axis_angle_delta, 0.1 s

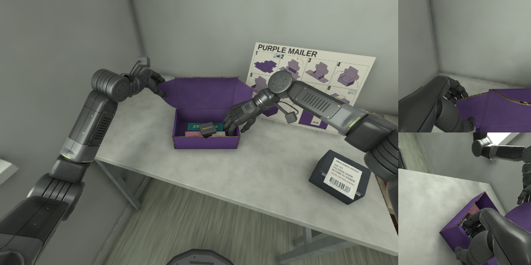R 552 -115 64, 15 6 -99, -31 95 1, 31, tips 15 24 124, 21 70 126, 4 70 125, -13 71 121, -27 73 110. L 650 163 174, 33 -56 -76, -93 -31 -18, 42, tips 15 -18 124, 21 -75 125, 4 -75 126, -13 -75 122, -28 -78 109. Base. Head 3 44. Camera 111 4 544, 67 4 -75, 5 -100 0

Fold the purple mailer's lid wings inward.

right position: 0.0 0.0 0.0; rotation: 0.01 0.14 0.99 0.5; gripper: 2.3; thumb: 0.0 0.4 0.0; index: 0.0 -0.6 -0.1; middle: 0.0 -0.5 0.0; ring: 0.0 -0.5 0.0; little: 0.0 -0.4 0.0
left position: 0.0 0.0 0.0; gripper: 3.3; thumb: 0.0 -0.4 0.1; index: 0.0 0.4 0.1; middle: 0.0 0.6 0.0; ring: 0.0 0.5 0.0; little: 0.0 0.4 0.0
base: 0.0 0.0 0.0
